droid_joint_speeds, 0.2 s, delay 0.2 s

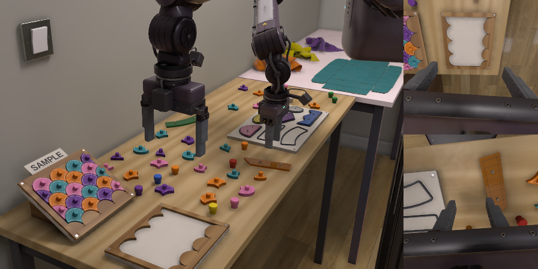R joints 76 19 -114 112 -68 -23 -161, 292 -42 56, 0 0 -100, 30 96 0, 50. L joints 129 63 -142 98 -72 14 -172, 463 410 235, 0 0 -100, -93 36 0, 110. Torso joints 840. Base. Camera 251 1197 609, 18 -90 -40, -98 -20 1

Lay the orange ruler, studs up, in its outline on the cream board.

[-0.02, -0.24, -0.02, -0.19, 0.04, 0.01, -0.24, 0.55, 0.00, 0.00, 0.00, 0.00, 0.00, 0.00, 0.01, 0.00, 0.000, 0.000, 0.000, 0.00]
